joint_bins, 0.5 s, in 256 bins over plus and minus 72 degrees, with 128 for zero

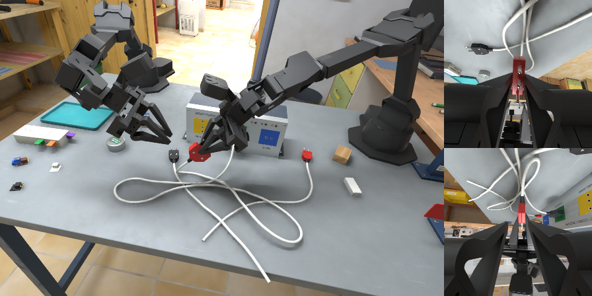R joints 25 50 41 54 85 -94, 518 -71 970, -27 76 -59, -92 -39 -9, 28. L joints 44 33 74 22 34 -32, 483 -4 935, 32 -61 -73, 89 46 0, 13. Camera 879 166 1278, -75 -23 -62, -36 93 8

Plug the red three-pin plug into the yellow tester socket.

127 134 121 133 135 125 108 131 127 128 125 120 126 31
